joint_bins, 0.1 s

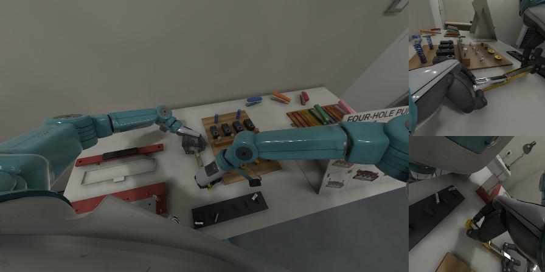R joints 94 10 -115 105 103 -36 -46, 302 64 35, 4 2 -100, -59 81 -1, 7, tips 16 27 124, 19 54 125, 7 44 68. L joints 58 46 -76 76 129 -58 -38, 425 154 -2, -57 -42 -71, -59 81 0, 9, tips 19 -30 107, 18 -62 108, 7 -45 62. Torso joints 268. Base. Camera 153 24 534, 56 20 -80, 33 -94 0

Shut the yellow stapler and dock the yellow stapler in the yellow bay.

126 124 133 117 142 113 121 0 128 128 128 128 128 128 128 128 127 128 128 128 128 128 128 128 0 128 128 128 128 128 128 128 128 128 128 128 128 128
